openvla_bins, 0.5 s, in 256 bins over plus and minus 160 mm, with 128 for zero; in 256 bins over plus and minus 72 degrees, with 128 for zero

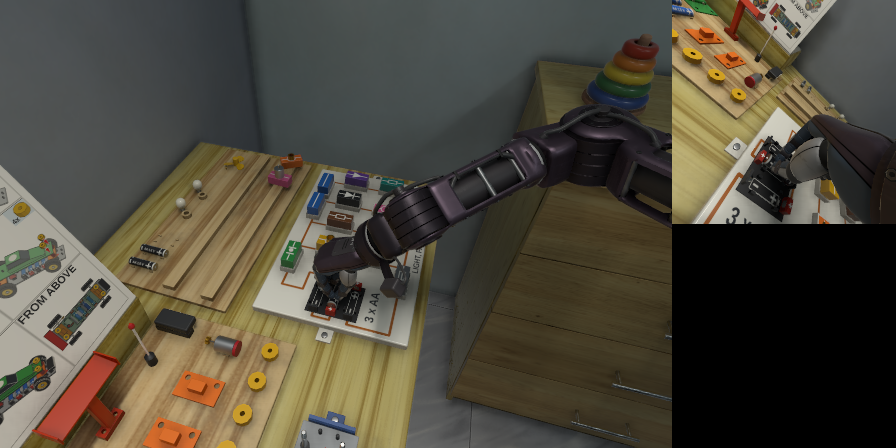R -3 107 641, -2 71 70, -96 -21 19, 0, tips 12 33 105, 14 44 105, 5 36 63, -8 33 56, -18 32 50. Base. Camera 568, 2 -72 -70

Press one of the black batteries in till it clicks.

129 135 135 128 128 128 0 129 132 126 129 124 127 128 128 124 128 128 125 129 129 125 128 128 128
